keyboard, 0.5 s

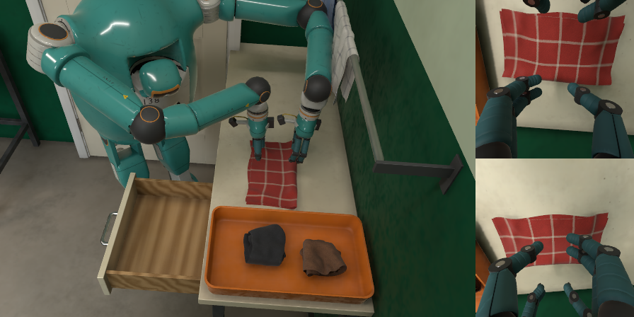R 102 887 881, 10 99 4, 5 -5 100, 35, tips 0 -27 145, 12 26 147, -12 26 146. L 212 880 869, -12 99 -4, 6 5 100, 40, tips 0 29 145, 12 -28 146, -12 -28 147. Base. Camera 1760, 3 72 69, 100 -4 0

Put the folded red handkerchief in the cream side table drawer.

R> d1 f11 L> a1 f11 w2 x8 thumb 0 -6 -1 index 0 4 0 middle 0 5 -1
